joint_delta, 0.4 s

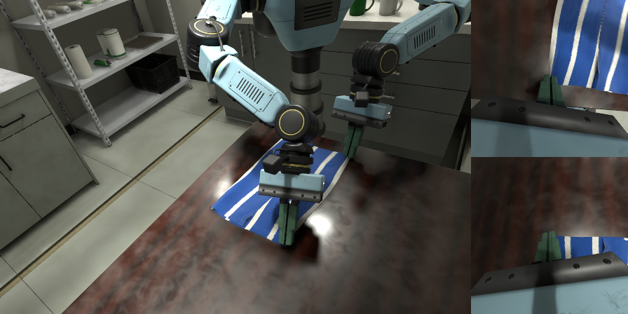R joints 86 25 -108 58 -127 57 -97, 699 -294 17, 59 -32 -74, -50 -87 -2, 2. L joints 84 8 -97 79 -105 59 -154, 514 -81 16, 27 -31 -91, -77 -64 0, 2. Torso joints 284. Camera 1022 -373 493, -78 4 -63, 17 97 -15

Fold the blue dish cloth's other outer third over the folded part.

R531530503551509531497498 L524499512522514525515498
